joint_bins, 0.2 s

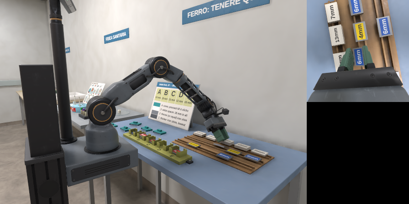R joints 9 50 83 -52 54 -70, 587 -210 54, 0 -65 -76, -100 -7 6, 27. Torso joints 524. Base. Camera -182 -823 395, 52 84 -17, 85 -53 -2

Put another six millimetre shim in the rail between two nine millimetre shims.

128 128 128 128 128 128 40 128 128 128 128
